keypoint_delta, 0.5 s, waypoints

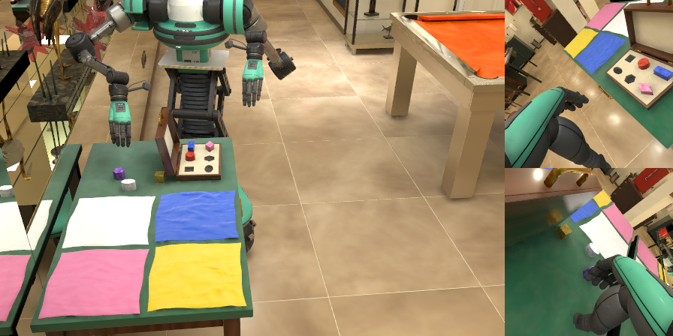R -464 909 1657, -10 100 -2, 27 0 -96, 55, tips 15 12 124, 21 82 126, 4 82 125, -13 82 122, -27 85 110. L -15 799 1787, 0 100 0, 13 0 99, 96, tips 15 12 123, 21 -106 124, 4 -106 125, -13 -107 122, -28 -104 102. Base. Camera 1806, 0 53 85, 100 0 0

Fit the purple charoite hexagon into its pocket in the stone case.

R493522406499500503501499494t500500500i500499500m500500500l500500500 L500500500 B500500500
